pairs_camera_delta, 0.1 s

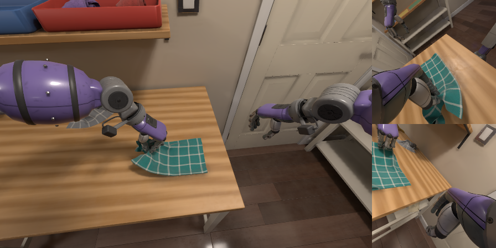R 256 26 533, 0 66 75, -59 -61 53, 34, tips 15 23 124, 21 71 125, 4 72 125, -12 71 121. L -117 82 509, -28 66 70, -96 -11 -27, 0, tips 14 -35 124, 20 -49 125, 6 -49 125, -12 -47 121. Base. Head -6 49. Camera 1319, 0 -66 -75

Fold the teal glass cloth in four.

R: position x=+0 y=+0 z=+0 grip=+1 thumb thumb_x=+0 thumb_y=+0 thumb_z=+0 index index_x=+0 index_y=+0 index_z=+0 middle middle_x=+0 middle_y=+0 middle_z=+0 ring ring_x=+0 ring_y=+0 ring_z=+1 | L: position x=+9 y=-5 z=-4 rotation rx=-0.5 ry=-3.2 rz=+2.9 thumb thumb_x=+4 thumb_y=-29 thumb_z=-13 index index_x=-1 index_y=+18 index_z=-8 middle middle_x=+0 middle_y=+7 middle_z=-4 ring ring_x=+0 ring_y=+0 ring_z=+0 | base forward=+0 left=+0 turn_left=+0.0 | head pan=+0.0 tilt=-0.1
